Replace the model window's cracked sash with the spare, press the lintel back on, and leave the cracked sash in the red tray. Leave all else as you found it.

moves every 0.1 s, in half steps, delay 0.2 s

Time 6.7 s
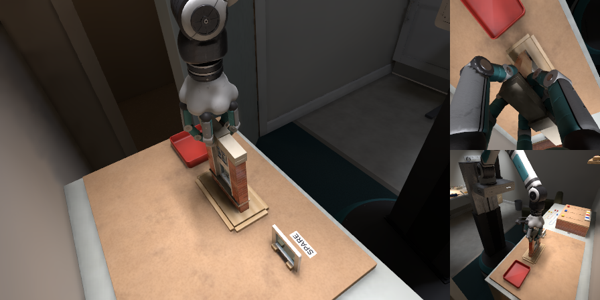C542 R484590365494599510550511414023t500469644i515497646m509510644r491511644l484497646e566464374

Rt500530484i456511454m476469464r525468463l544510456
Rt500521491i472506480m486482486r516480484l529505481
Rt500495504i514492506m504507504r497507504l488493506
Rt500460507i570475501m525536510r476536510l431476501
Rt500448503i589469488m540558503r460558503l411470488
Rt500457498i572477482m532546500r468546500
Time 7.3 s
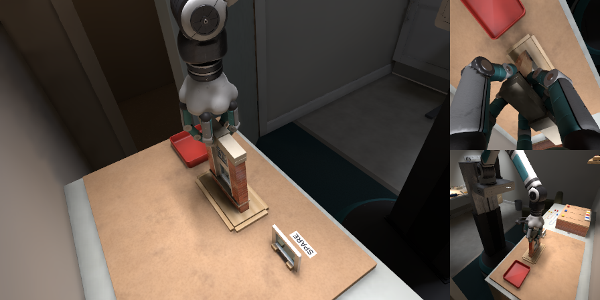C542 R484590365494599510550512414030t500465648i521494649m512513646r489513646l479493649e566464374

Rt500478495m518526496r481526495
Rt500489497i513496491m511515495r489515495l487496491
Rt500494498i510497492r493509496l492497493
Ri508498493l493498494
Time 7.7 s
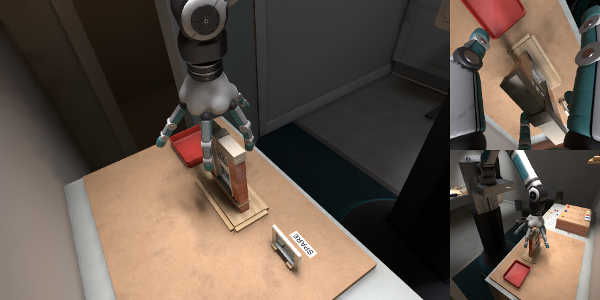C542 R484590365494599510550512414149t500414648i604466637m548565650r453565650l396466637e566464373

R501496502t500503500m500500499r500500499l495498495
R503484501499506498500t500507499m497496499r503496499
R503466501497512499500t500509500m495493500r505494500
R503446501497520499500t500510499m495493499r506493499
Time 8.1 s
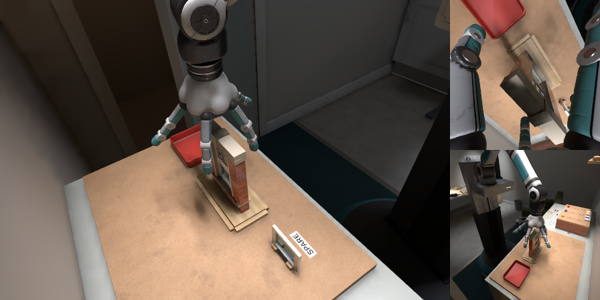C542 R484590365494599510549512414158t500412647i611464631m552571647r448571647l390464631e566464373

R503436501495526498500t500509500m494492500r506492500
R504446498495532498500t500507500m494492500r506492500
R504464498496536497500t500506500m494492500r506491500
R504482495497536499500t500505500m494491500r506491500
